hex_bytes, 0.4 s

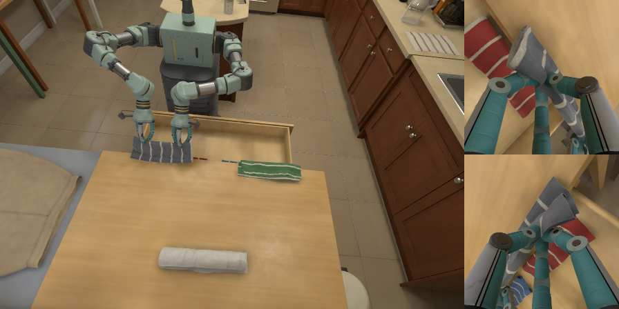R -338 919 708, -4 83 -56, 7 56 83, 0, tips 0 -9 148, 3 6 147, -7 5 149. L -170 919 689, -4 83 -56, -7 -56 -83, 2, tips 0 9 145, 7 -5 145, -8 -5 145. Base. Camera 1848, 6 82 58, 100 -7 0

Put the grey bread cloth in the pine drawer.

75192B73F7E07FF7FFB8B8008008008008008008008008008A96D773B81E7FC7FCD75800800800800800800800800800800800800
